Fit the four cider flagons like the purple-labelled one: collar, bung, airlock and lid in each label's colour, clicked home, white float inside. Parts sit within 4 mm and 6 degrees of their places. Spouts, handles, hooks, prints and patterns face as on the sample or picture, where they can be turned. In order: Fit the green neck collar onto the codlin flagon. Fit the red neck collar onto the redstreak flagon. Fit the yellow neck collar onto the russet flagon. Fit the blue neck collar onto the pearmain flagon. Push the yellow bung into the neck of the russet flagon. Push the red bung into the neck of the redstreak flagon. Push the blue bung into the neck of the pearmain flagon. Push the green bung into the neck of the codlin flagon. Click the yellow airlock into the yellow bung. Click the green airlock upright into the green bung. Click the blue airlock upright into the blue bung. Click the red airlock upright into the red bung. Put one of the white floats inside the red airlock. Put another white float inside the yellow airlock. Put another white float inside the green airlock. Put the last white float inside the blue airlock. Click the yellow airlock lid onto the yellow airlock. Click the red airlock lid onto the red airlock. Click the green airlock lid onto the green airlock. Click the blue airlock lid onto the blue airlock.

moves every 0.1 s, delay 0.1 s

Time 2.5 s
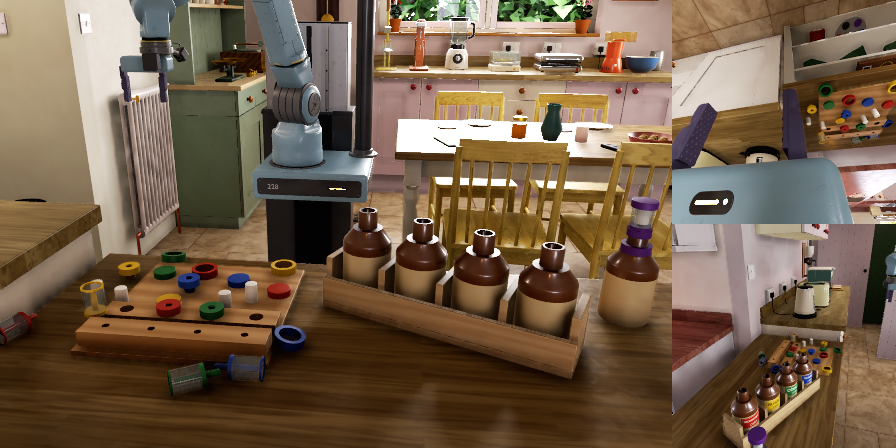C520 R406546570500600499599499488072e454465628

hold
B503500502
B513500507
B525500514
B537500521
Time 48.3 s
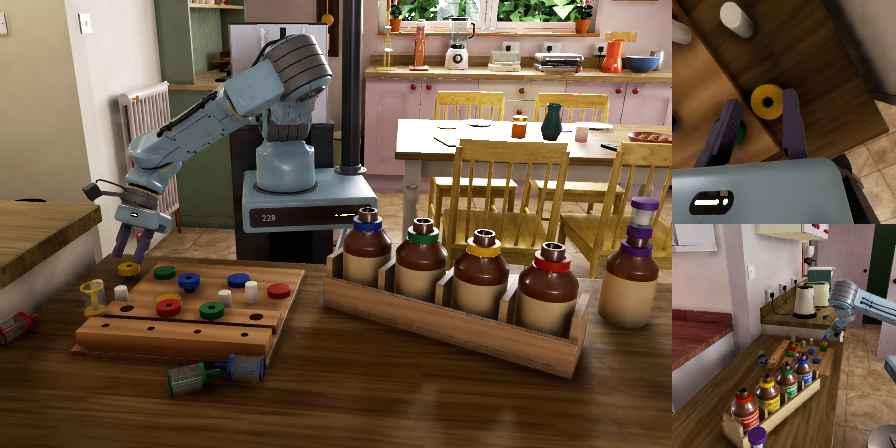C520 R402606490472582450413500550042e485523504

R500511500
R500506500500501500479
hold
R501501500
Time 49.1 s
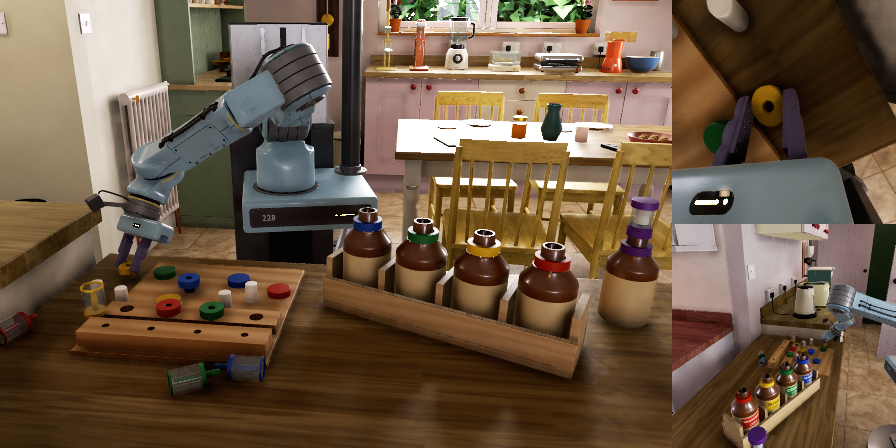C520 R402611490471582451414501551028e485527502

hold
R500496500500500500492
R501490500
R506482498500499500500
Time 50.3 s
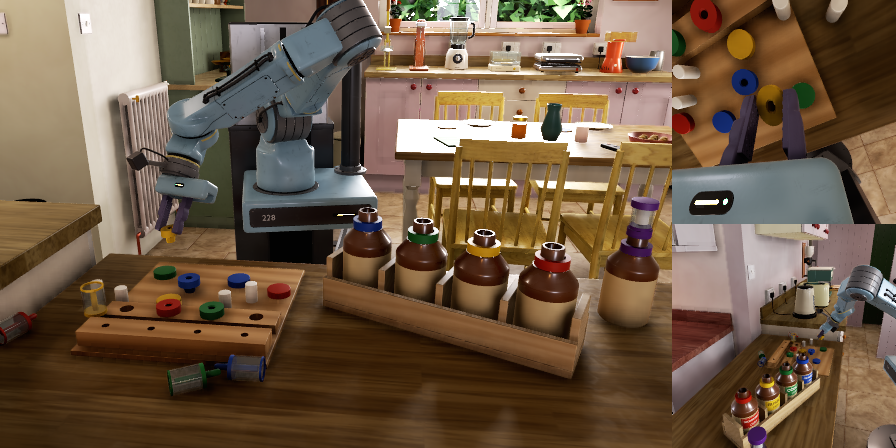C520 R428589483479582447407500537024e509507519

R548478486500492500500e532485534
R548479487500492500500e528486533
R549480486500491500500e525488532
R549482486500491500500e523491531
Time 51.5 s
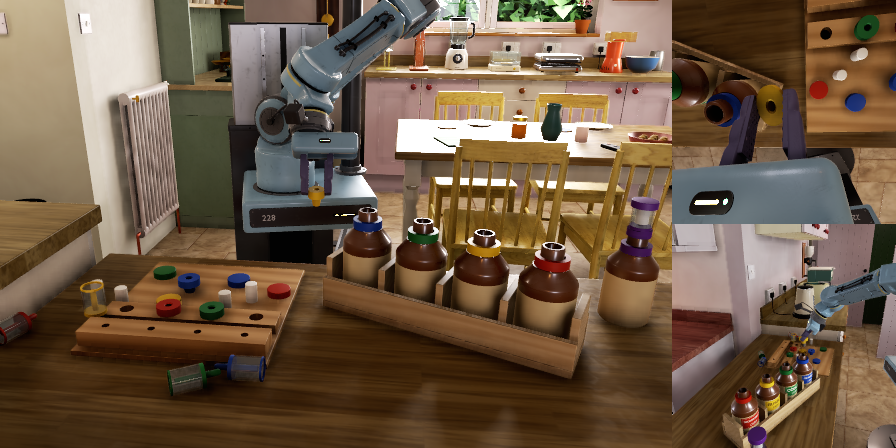C520 R495566464501582443400500498024e539498555

R553496486500491500500e510507508
R553498486500491499500e510509505
R552498486499491499500
R553501486500491500500
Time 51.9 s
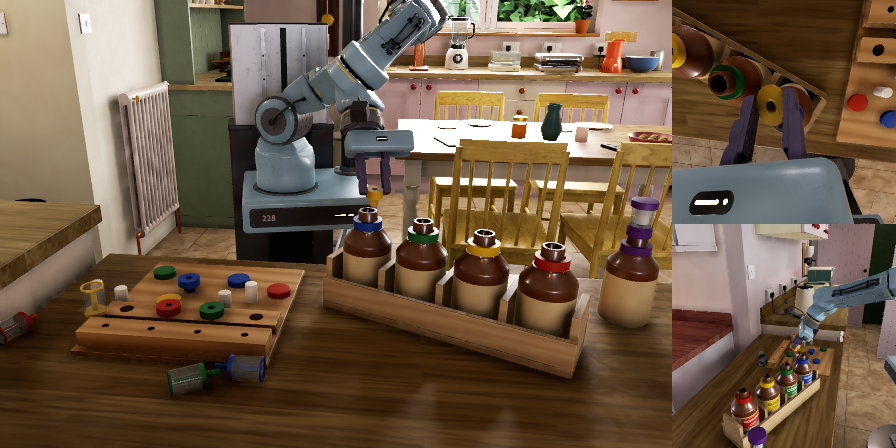C520 R518564458509582444401500485024e544501558

R553503486500491500500
R549505486500491500500
R546504487499492500500
R534503491499494500500
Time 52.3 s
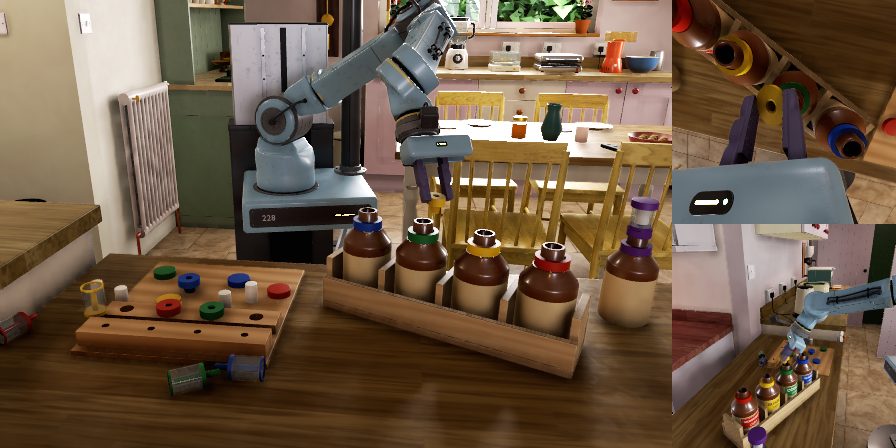C520 R541565452516582446404500471024e547506557

R522502494500496499500e504509496
R509501497
R503500499500499500500
hold
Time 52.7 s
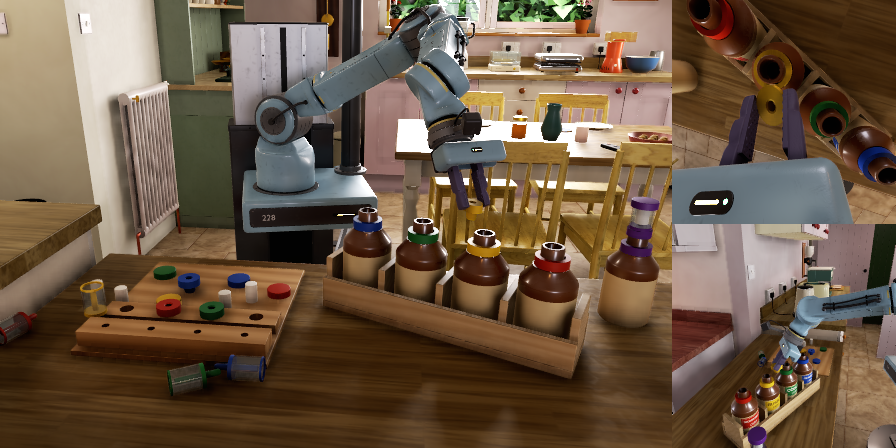C520 R552567449520582446406500465024e549510556

hold
R500501496
R502501491
R504503485
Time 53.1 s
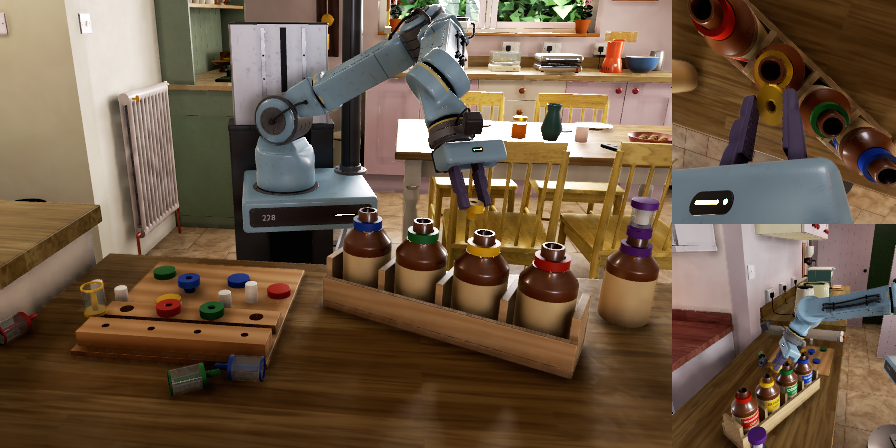C520 R552566448520582446406500465024e549511555

R505503482
R504504485
R503505491500500500490
R501507496500500500490
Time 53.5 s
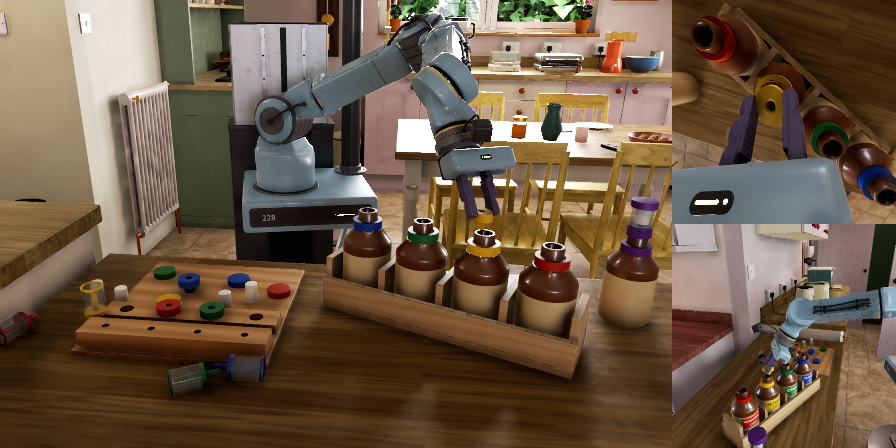C520 R554568441520582446406500465026e548514549

R501508499500500500490
R500509500500500500490
R500510500500500500490
R500508500499500500490
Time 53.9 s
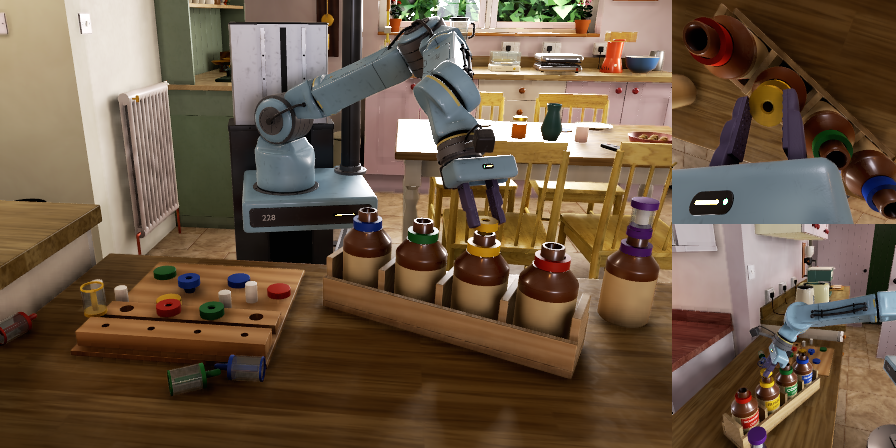C520 R554571440520582447406500465031e548516548

R500504500499500500490
R500505500500500500490
hold
hold
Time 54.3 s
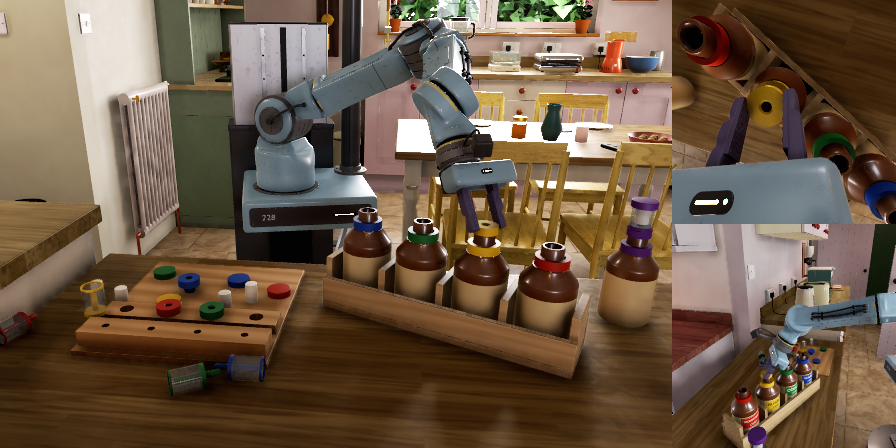C520 R554572440520581445406500465034e548517548

R500507500
R500510500
R500514500
R500518500
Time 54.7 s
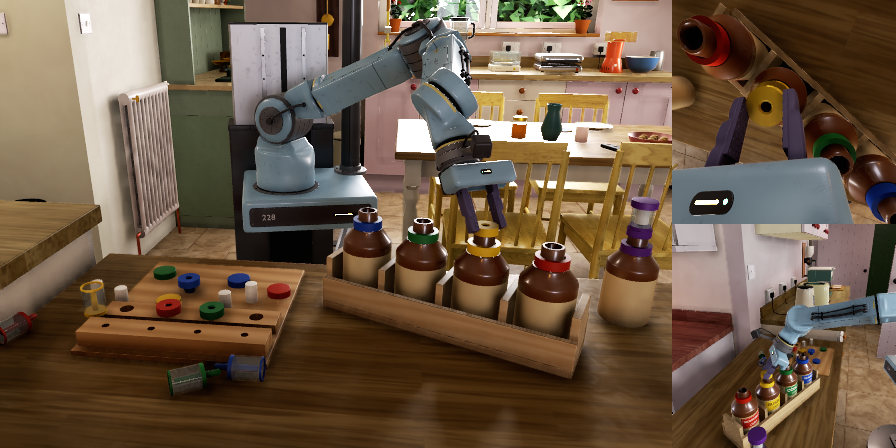C520 R554573440521581445406501465034e548517548

R500521500
R500523500
hold
R500523500
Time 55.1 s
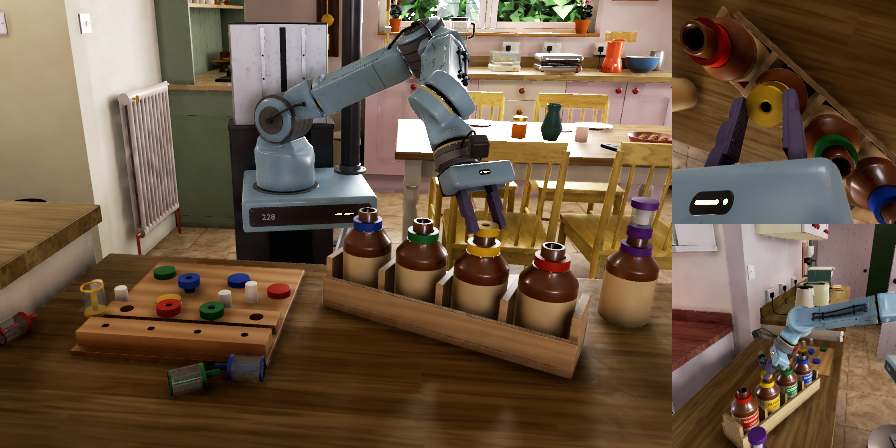C520 R554573440523580444406502466035e548516548

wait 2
R500520500
R500517500
R500511500
R500505500503499504510
R500502500
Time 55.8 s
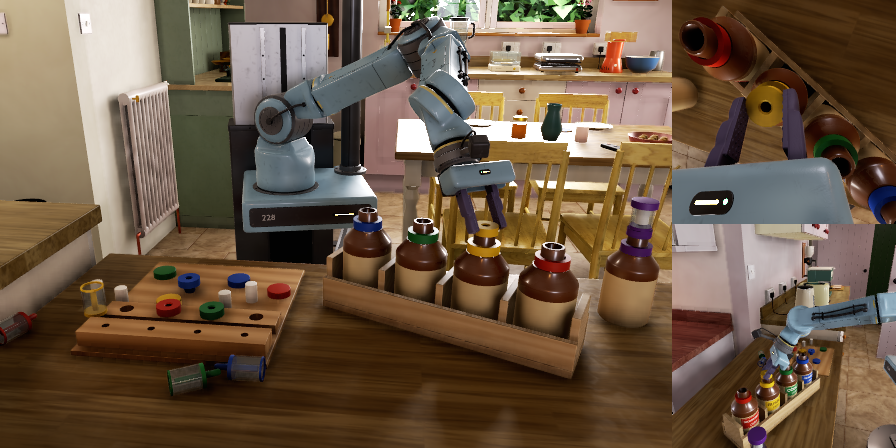C520 R554573440522580444406502466035e548516548

R500498499
R499493500
R497492501
R495488504
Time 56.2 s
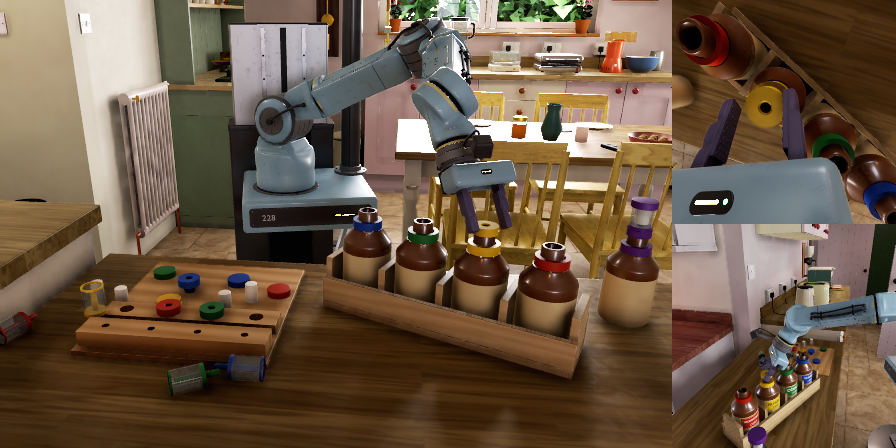C520 R554572440520582446406500465045e548516547

R491483506500501500500
R480486506500503500500e497490506
R467492505500505500500e496491503
R456501503500506500500e493491499
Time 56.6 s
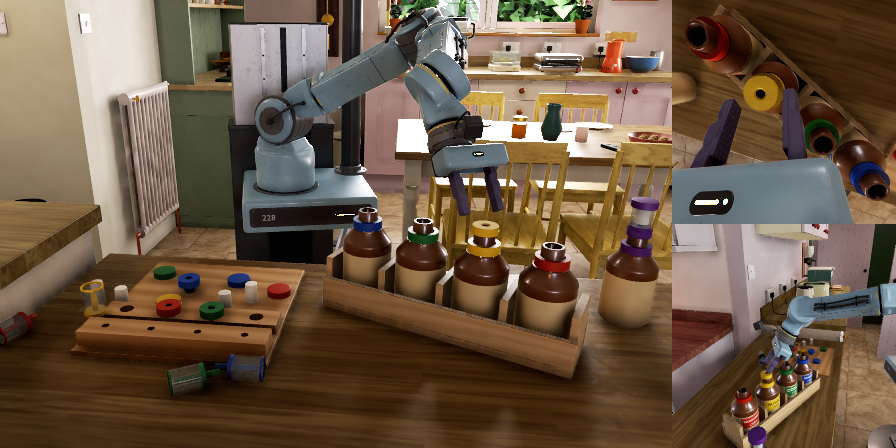C520 R551566442520582446406500466045e547512550

R448505502500507500500e491491494
R445509501500507500500e490494491
R445510502500508500497e489496488
R446512502501508500500e488497487
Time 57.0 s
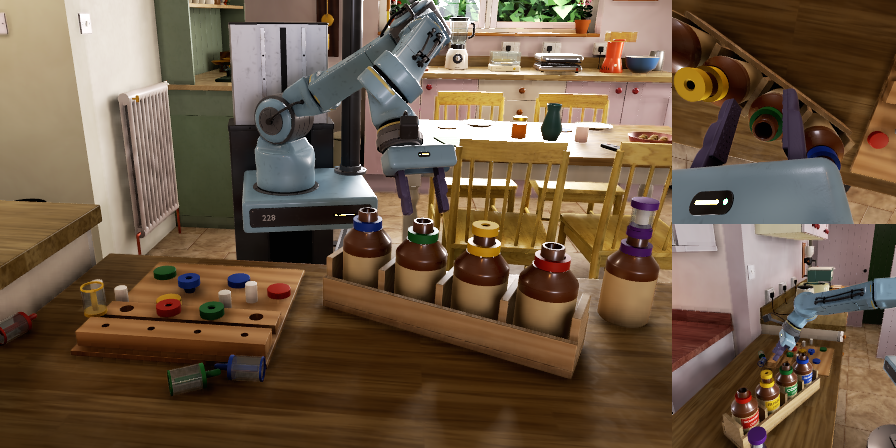C520 R527568443514582444403500476045e543508548

R447512502500507500500e487498484
R447513501500507500500e487500483
R447513502500508500500e485502481
R447515502500508500500e484503480
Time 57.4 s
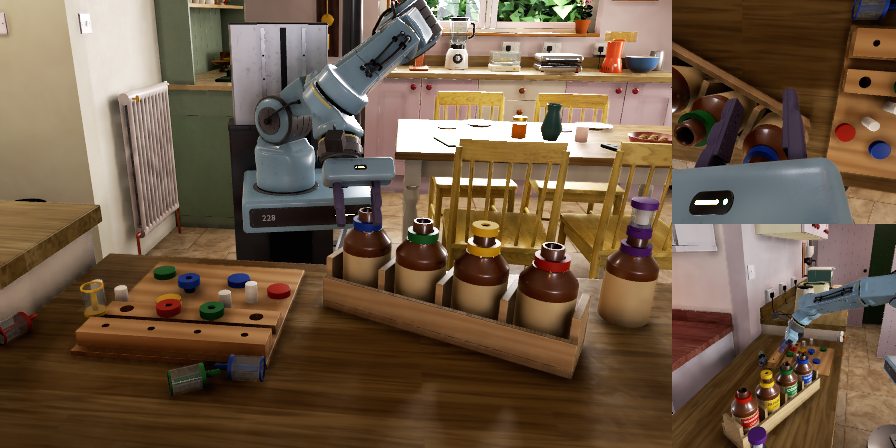C520 R504573444508582443401500487042e537507541

R447515502500507500500e483505478
R448516501500507500500
R449517502500507500500
R447518502500507500500
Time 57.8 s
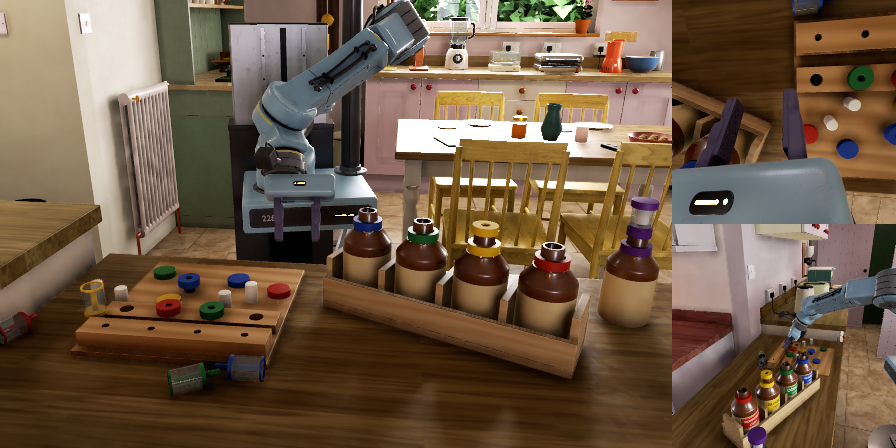C520 R483578445502582442400500497042e529509532

R448519502500507500500e477512474
R448520502501507500500e477515474
R450520502500507500500e475515475
R450520502500507500500e473516476
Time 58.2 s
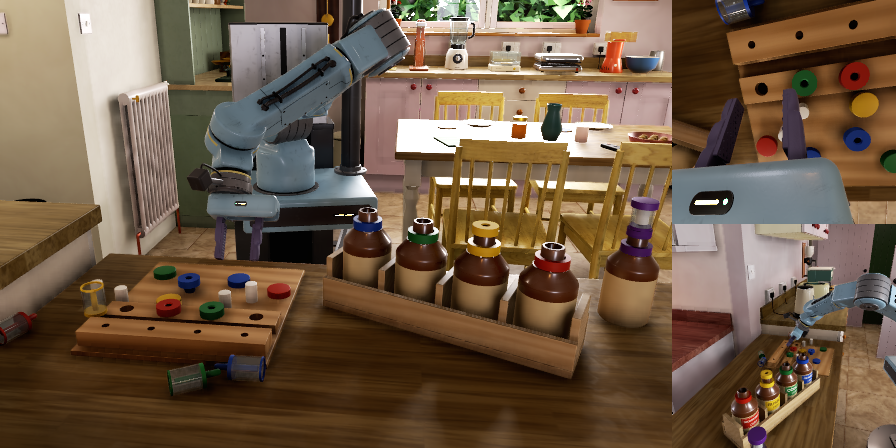C520 R457588446495582443400500509042e519514521

R450521502500507500500
R456522501500506500500
R467521501500505500500
R481517501
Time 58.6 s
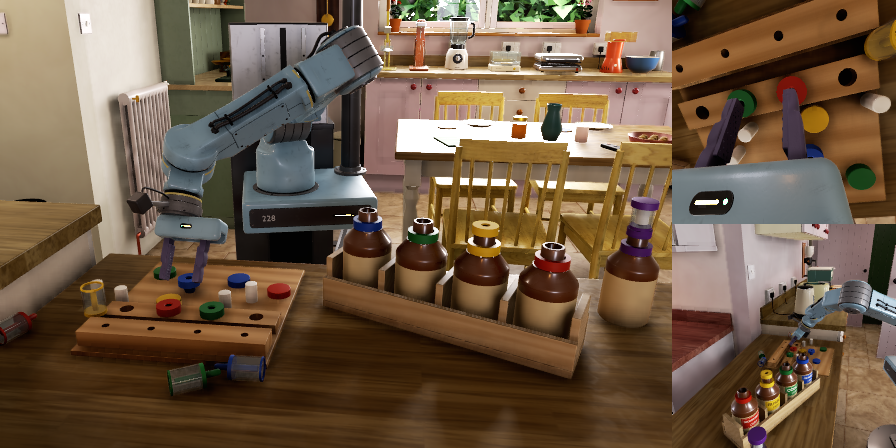C520 R436597447489582444402501519042e506521511

R492512501
R498505500
hold
R500500500
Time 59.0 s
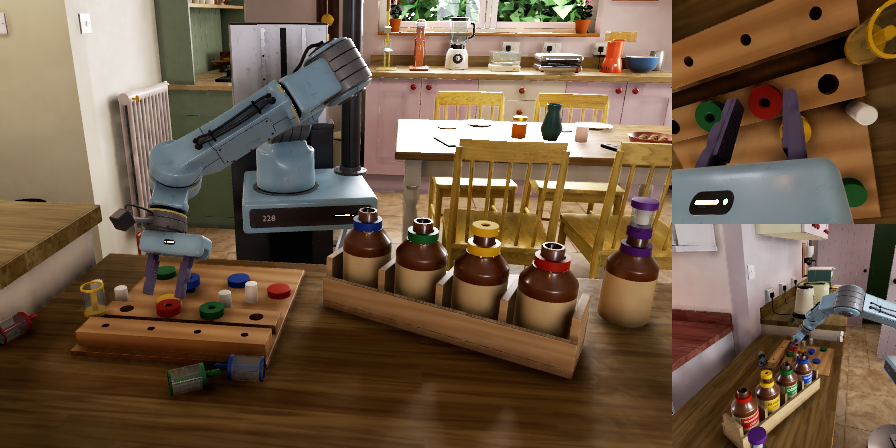C520 R431602447488582444402500522042e502525507

hold
R501501500
R502503500
R503506500
R503510500
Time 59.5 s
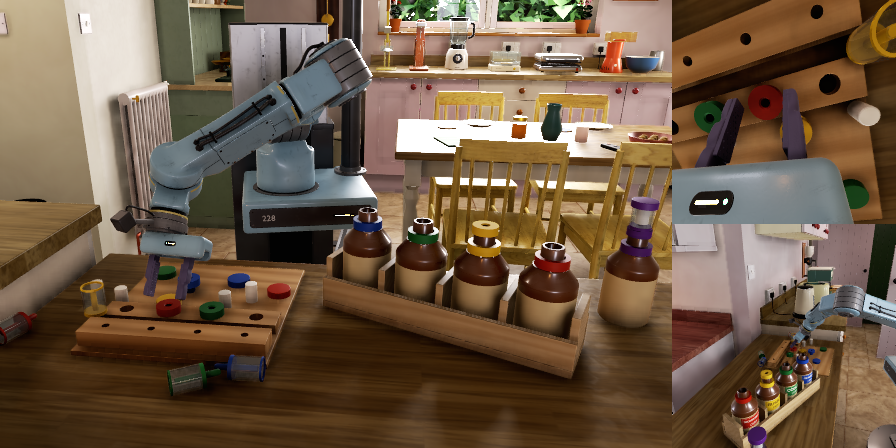C520 R431603447488582444402500522042e502525507

R503512500
R502510500
R501507500500500500479
hold
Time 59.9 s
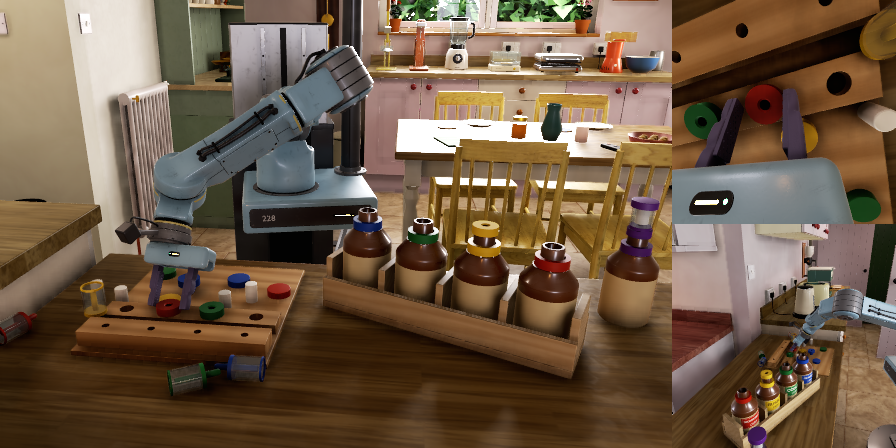C520 R432608447488582444402500522042e503528507

R501501500
Re504504500
R501500499
hold
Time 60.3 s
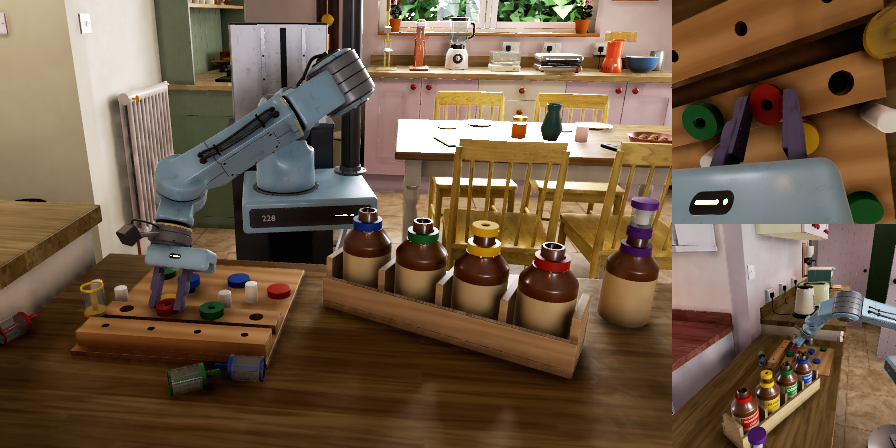C520 R433608447488582444402500522029e504529506

hold
hold
hold
R500495500500501500493
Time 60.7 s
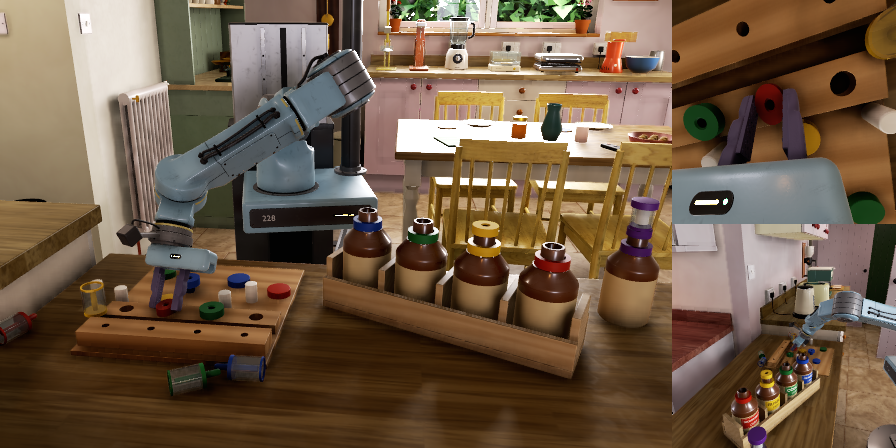C520 R433608447488582444402500522025e504529506

R500489500500500500504
R504481500
R511476499
R525472498500498501500
